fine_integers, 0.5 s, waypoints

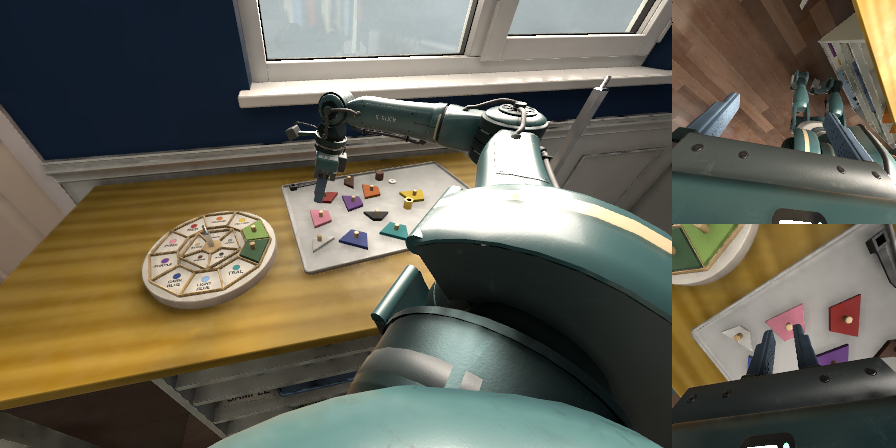R 448 -469 89, 17 14 -98, 62 -78 0, 25. L 276 312 423, 0 0 -100, 0 -100 0, 110. Base. Head -52 40. Camera 82 -67 446, 47 -60 -64, -79 -61 0
44823,-46884,8925,-28803,-10087,-3139,2495,27644,31166,42342,31415,1,9,11000,0,0,0,-9092,6987

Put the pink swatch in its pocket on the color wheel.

44824,-47568,3237,-28805,-10079,-3132,2495,27645,31153,42344,31416,3,12,11000,-9,-6,1,-9083,6984
